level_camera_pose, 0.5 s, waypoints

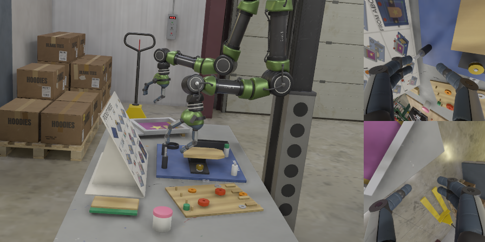R -132 446 2264, -47 86 18, -80 -51 31, 52, tips 0 -35 145, 12 34 146, -12 34 147. L 16 477 1531, -48 86 -16, 88 47 -9, 48, tips 0 33 146, 12 -32 146, -12 -32 146. Base. Camera 587, 2 24 97, 100 -8 0
R467612816453586518420449531052t500500500i500500500m500500500 L504619633452586484588547491048t500500500i500500500m500500500 B500500500

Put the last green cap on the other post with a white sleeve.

R467612816453586519420449531052m500501500 L499625597463589473577512437049t500501499
